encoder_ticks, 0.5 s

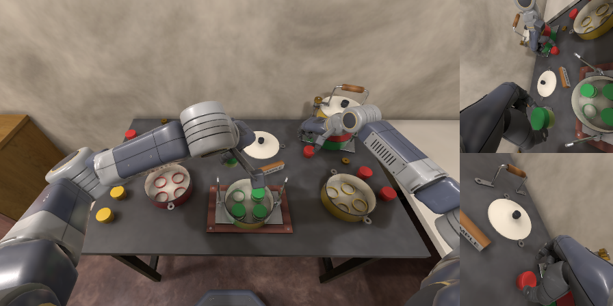R joints 52 66 -80 71 68 -53 -20, 621 -281 860, 8 -12 -99, 84 54 0, 35, tips 15 12 125, 14 80 125, 6 44 74, -10 40 66, -21 39 59. L joints 14 69 -68 112 38 -99 26, 449 -5 1004, 23 25 -94, -71 70 1, 22, tips 15 -20 124, 15 -71 125, 6 -45 63, -10 -42 56, -22 -42 51. Torso joints 559. Base. Head 0 50. Camera 111 -2 1415, 64 0 -77, 0 -100 0
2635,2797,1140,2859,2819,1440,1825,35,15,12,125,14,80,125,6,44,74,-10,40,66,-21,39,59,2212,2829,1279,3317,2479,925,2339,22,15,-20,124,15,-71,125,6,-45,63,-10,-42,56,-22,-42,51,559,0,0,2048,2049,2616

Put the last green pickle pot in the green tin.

2633,2791,1141,2803,2830,1469,1768,35,15,12,125,14,80,125,6,44,74,-10,40,66,-21,39,59,2252,2673,1086,3274,2295,1108,2353,7,16,-35,121,17,-56,122,6,-45,63,-11,-42,56,-22,-42,51,559,0,0,2048,2048,2616
